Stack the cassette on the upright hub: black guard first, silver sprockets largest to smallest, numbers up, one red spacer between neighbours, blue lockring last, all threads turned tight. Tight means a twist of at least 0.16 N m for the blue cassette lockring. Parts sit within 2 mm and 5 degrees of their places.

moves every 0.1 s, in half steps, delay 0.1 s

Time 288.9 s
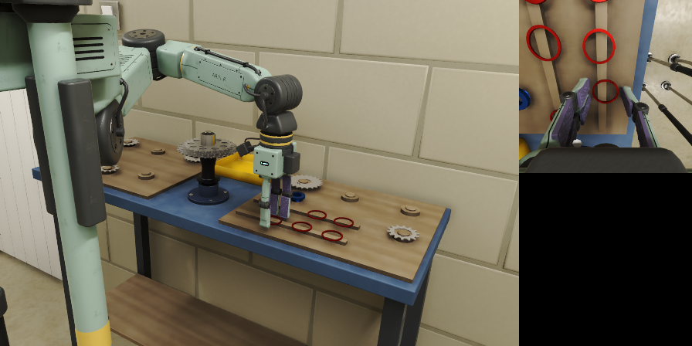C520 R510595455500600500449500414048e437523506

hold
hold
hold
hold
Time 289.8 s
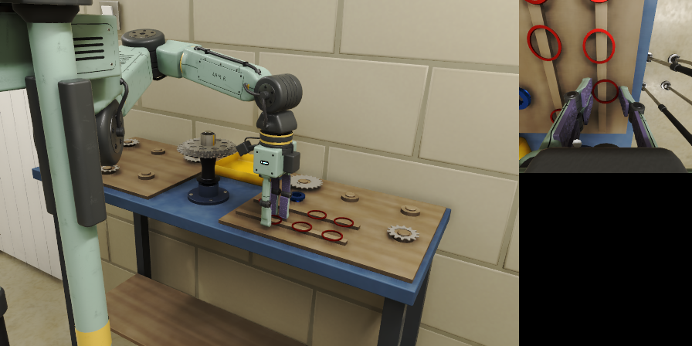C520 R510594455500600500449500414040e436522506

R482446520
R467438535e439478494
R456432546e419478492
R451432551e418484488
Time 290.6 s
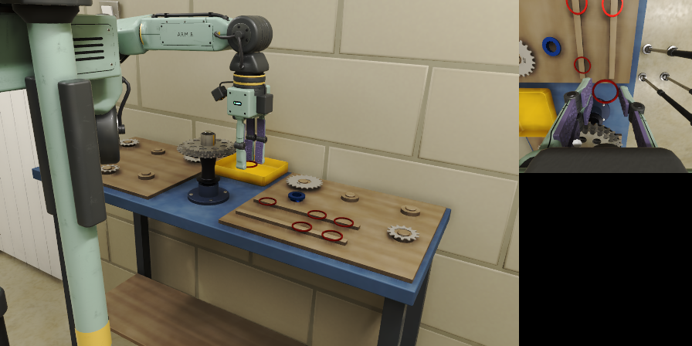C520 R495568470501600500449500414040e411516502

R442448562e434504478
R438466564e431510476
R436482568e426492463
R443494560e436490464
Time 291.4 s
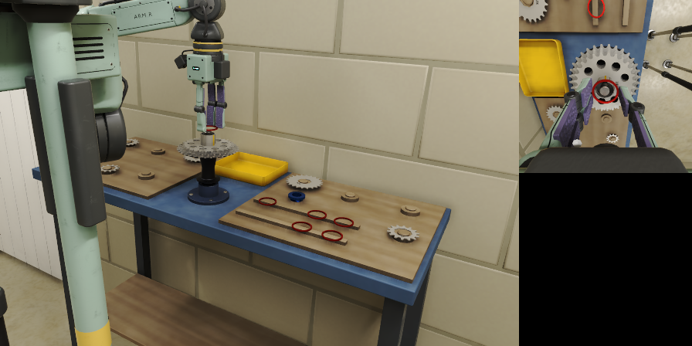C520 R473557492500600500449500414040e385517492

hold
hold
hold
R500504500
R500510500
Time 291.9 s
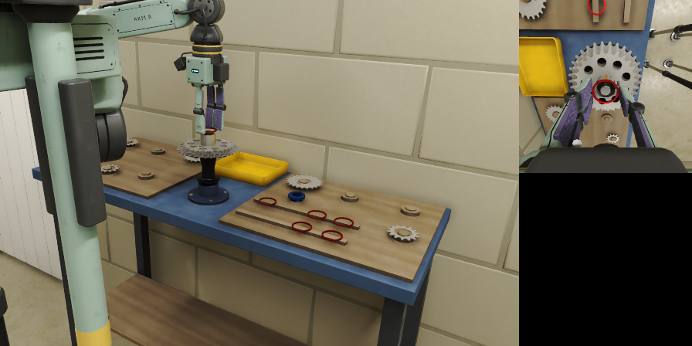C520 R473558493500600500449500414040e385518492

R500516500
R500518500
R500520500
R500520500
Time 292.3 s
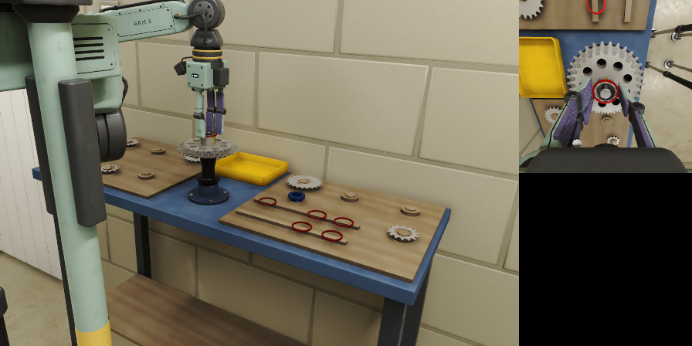C520 R473561493500600500449500414040e385520492

R500518500
R500518500
R500512500
hold
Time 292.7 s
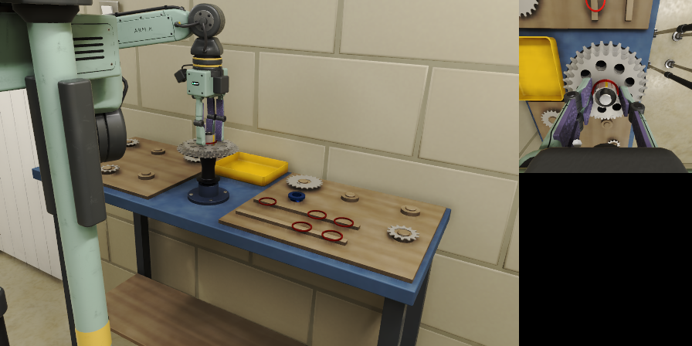C520 R473565493500600500449500414040e384522493

hold
R500500500500500500510
R500500500500500500509
hold
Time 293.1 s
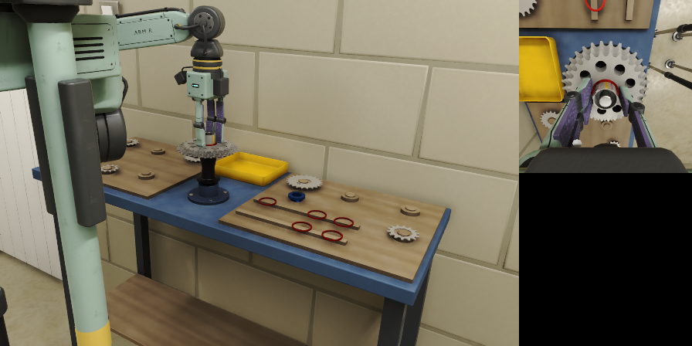C520 R473566493500600500449500414041e384522493

hold
R500496500500500500540
R500478500500500500540e502484496
R494460505500500500540e499478492
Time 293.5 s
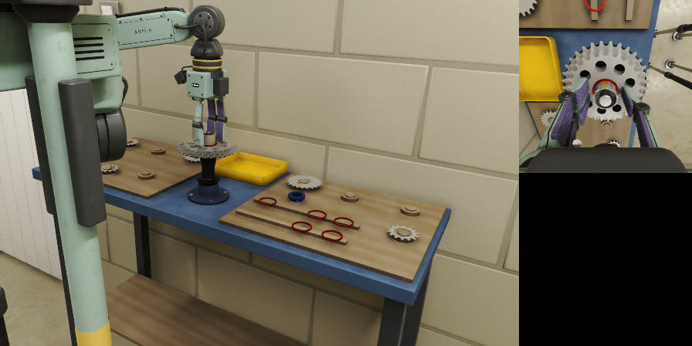C520 R473565493500600500449500414052e384522493

R466470519500496500540e469472469
R435490536500494500540e439480450
R416510544498492500540e429506447
R414524546500490500500e433530452
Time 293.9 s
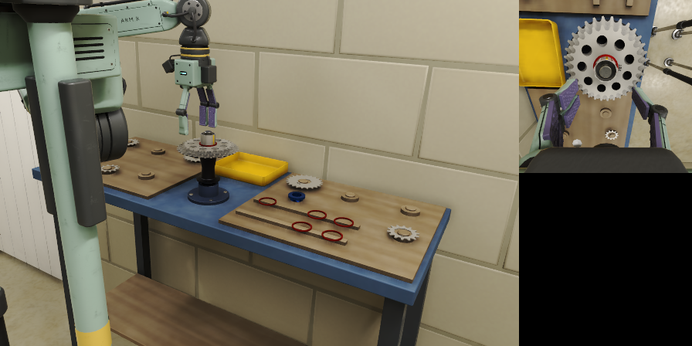C520 R464560498500600500452500412085e378517486

R412532549500490500500e436518444
R412532549500490500500e442500437
R410530547500490502500e448508443
R412530547500490502500e457522454
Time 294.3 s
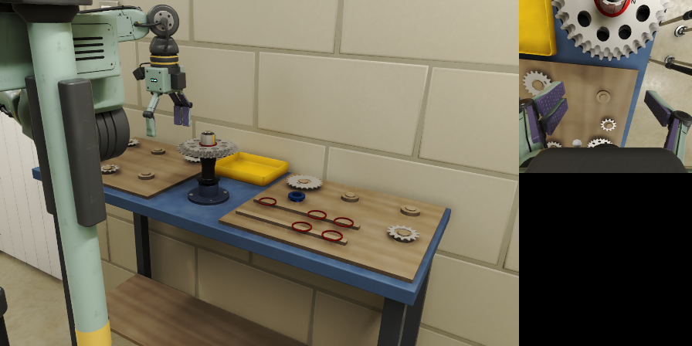C520 R445567508501600499458500409111e364521474

R414532548500490500500e462530459
R412530549502490500500e466532461
R412530547502490502500e472526464
R414530546502492502500e479520470
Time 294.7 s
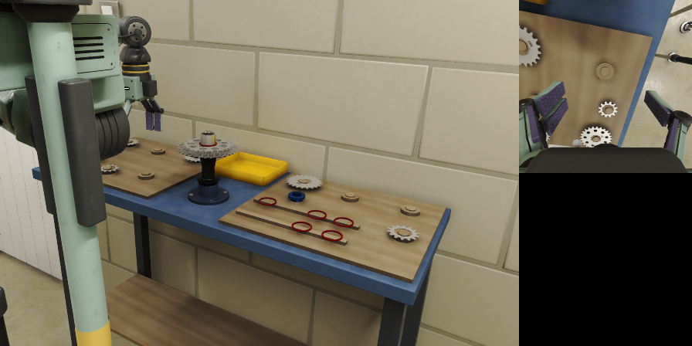C520 R426573518501600500465500406112e356527465

R414532548500492502500
R414532548500490502500
R414530548502490502500e486520479
R412530549502490502500e490516485
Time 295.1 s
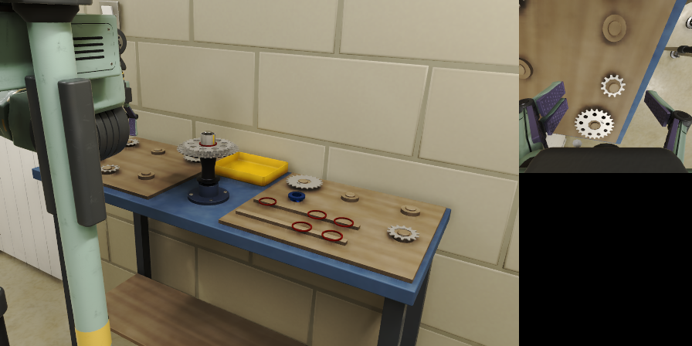C520 R407580528500600499472499404112e351532459

R412530549502490502500e493518491
R416532546500490500500e495516494
R424530544500490500500
R435528538502492502500
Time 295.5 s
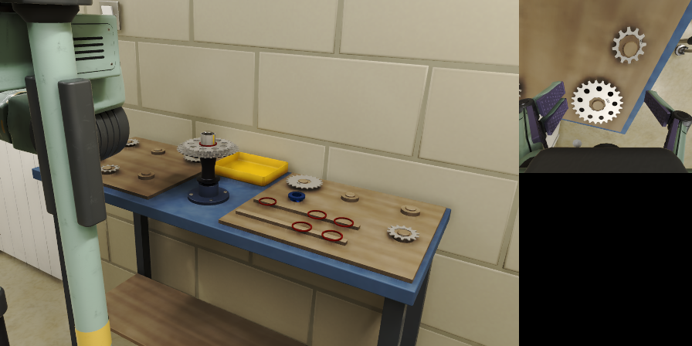C520 R388587538501600499479499402112e350536457

R456528526
R475526514
R491516507
hold
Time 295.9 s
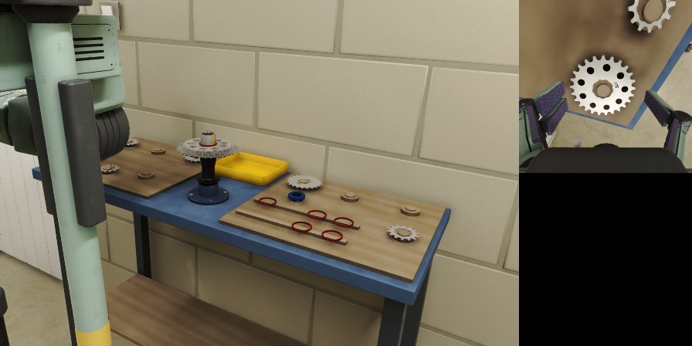C520 R379592543500600500481500402112e350540458

hold
hold
hold
hold
R502506504
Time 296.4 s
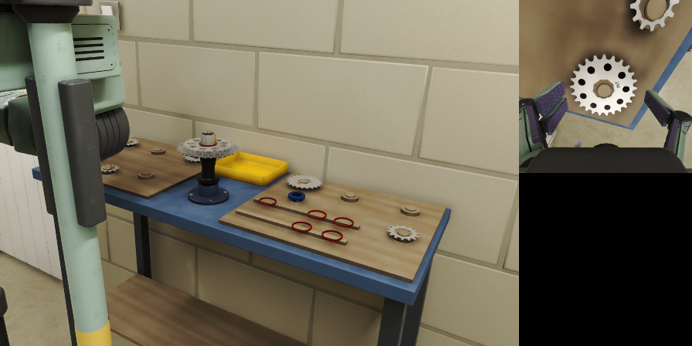C520 R380593543500600500481500402112e350540458

R503512506500498500500
R502516504
R500518500
R500518500e500500500
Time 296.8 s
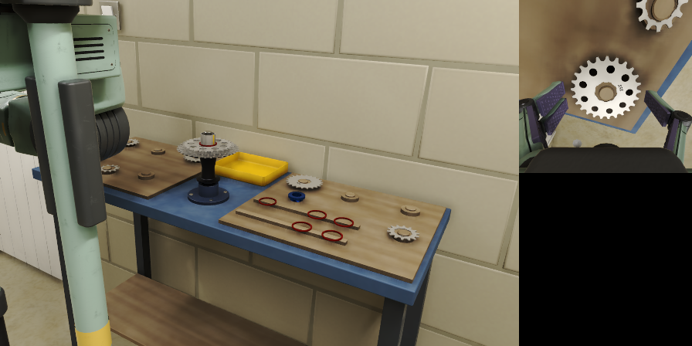C520 R380595544500600500482500402112e350541459

R500514500e500496500
Re500500500
hold
R500500500500500500484
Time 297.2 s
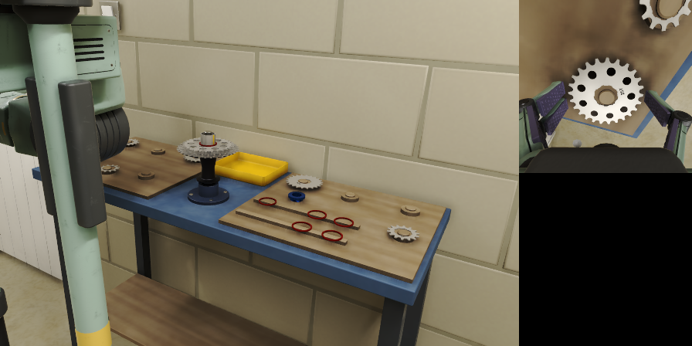C520 R380598544500600500482500402112e350542458

hold
hold
hold
hold
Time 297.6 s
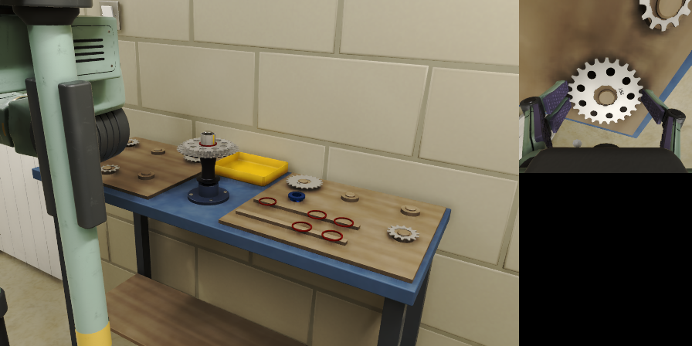C520 R380597544500600500482500402104e350542458

hold
hold
hold
R500498500
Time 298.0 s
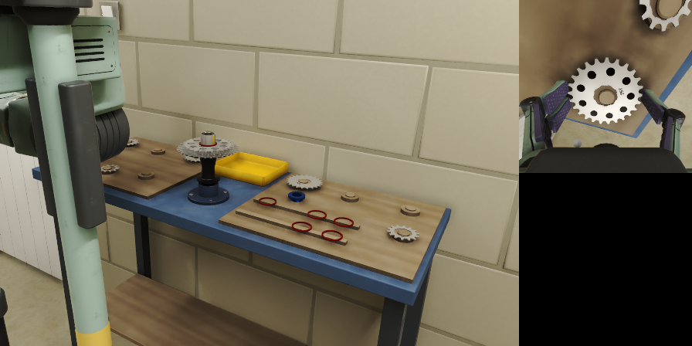C520 R380597544500600500482500402103e350542458

R500486500
R504472498500502500500
R521458488500506500500
R542450476500512500500
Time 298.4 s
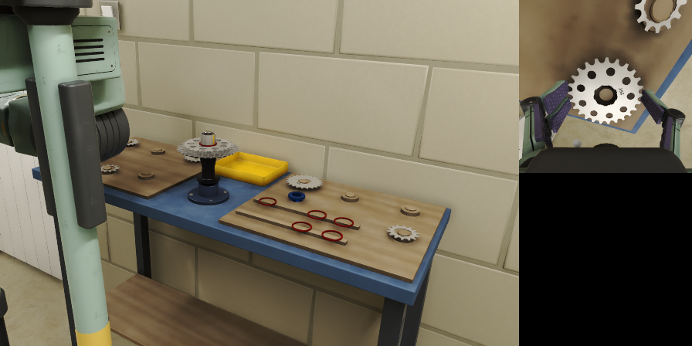C520 R381594543500600500481500402103e350541458

R565450464500518500500e500474496
R582456454498520500500e502474500
R593458447498520498500e504476504
R595460447498520498500e507482509
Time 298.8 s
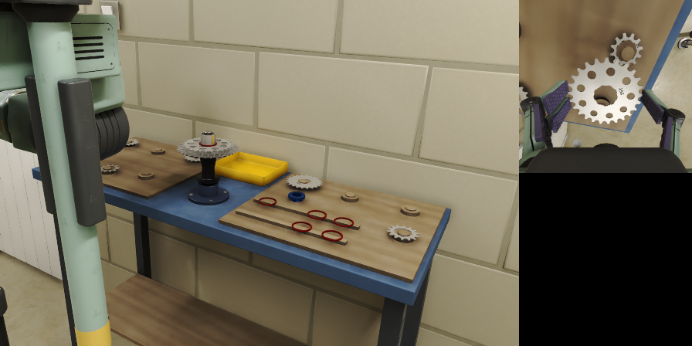C520 R396583535499600501468500405103e350535458

R593462449498520498500e512478517
R593462449498518500500e514476521
R595460447498520500500e519474526
R595460447498520498500e523476532
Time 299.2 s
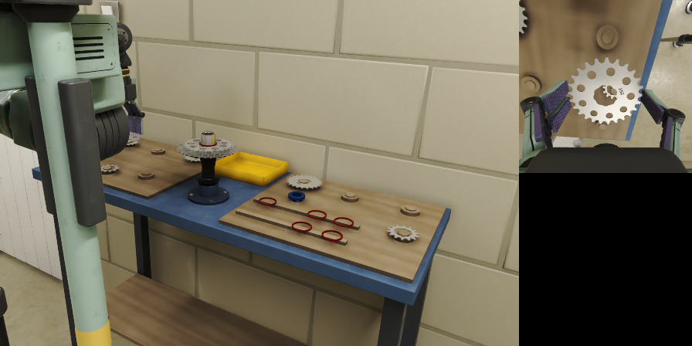C520 R416575524499600500455500410103e352530460

R594462451500518498500e528474536
R594462451500520498500e532472539
R593462449498520498500e538468543
R595460447498520498500e547464546
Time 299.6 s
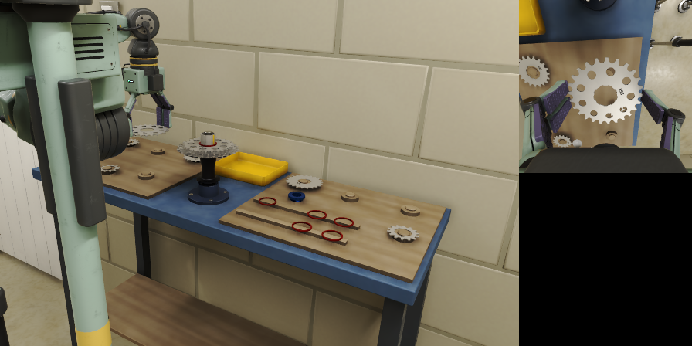C520 R436567513500600501443500418103e358524468

R597466446498520498500e553466549
R597470446500520498500e559468551
R599480446500520498500e565470552
R595490449500518500500e569474552
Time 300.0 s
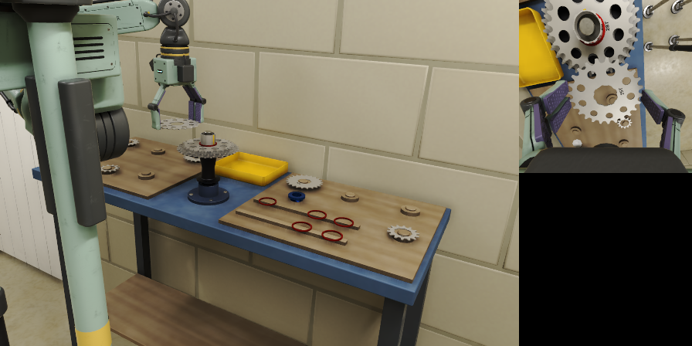C520 R456560502500600501431500427103e369517478

R582498456498518500500e565478544
R561502466498516498500
R536506480
R515510492
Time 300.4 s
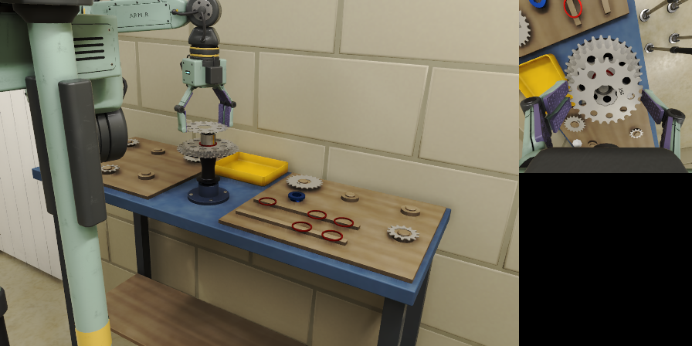C520 R472560493499600500423499436103e382512487

R504508498
hold
R500500500
hold
hold
